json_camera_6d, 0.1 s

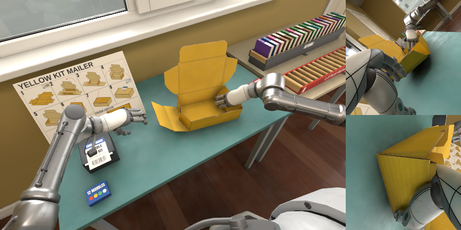R 252 -72 881, -18 -9 98, -91 40 -13, 28, tips 16 34 132, 24 74 131, 6 82 134, -11 73 131. L -148 49 730, 37 28 89, -78 61 13, 65, tips 12 -10 134, 25 -92 135, 6 -92 135, -11 -92 131. Base. Camera 649, -7 -66 -75
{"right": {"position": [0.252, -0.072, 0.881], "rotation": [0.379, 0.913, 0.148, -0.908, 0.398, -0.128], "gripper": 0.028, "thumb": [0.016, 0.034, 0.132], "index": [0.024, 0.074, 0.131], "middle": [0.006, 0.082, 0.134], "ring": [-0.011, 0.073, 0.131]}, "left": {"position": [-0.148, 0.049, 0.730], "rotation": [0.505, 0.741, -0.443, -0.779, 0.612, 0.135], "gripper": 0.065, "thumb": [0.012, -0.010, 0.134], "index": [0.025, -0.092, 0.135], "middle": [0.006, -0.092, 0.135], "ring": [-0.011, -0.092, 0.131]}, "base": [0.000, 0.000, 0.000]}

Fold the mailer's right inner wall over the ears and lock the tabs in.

{"right": {"position": [0.252, -0.072, 0.881], "rotation": [0.377, 0.915, 0.146, -0.909, 0.396, -0.131], "gripper": 0.013, "thumb": [0.020, 0.055, 0.124], "index": [0.019, 0.086, 0.131], "middle": [0.006, 0.067, 0.130], "ring": [-0.011, 0.074, 0.131]}, "left": {"position": [-0.148, 0.049, 0.730], "rotation": [0.505, 0.740, -0.443, -0.779, 0.612, 0.135], "gripper": 0.065, "thumb": [0.012, -0.010, 0.134], "index": [0.025, -0.092, 0.135], "middle": [0.006, -0.092, 0.135], "ring": [-0.011, -0.092, 0.131]}, "base": [0.000, 0.000, 0.000]}
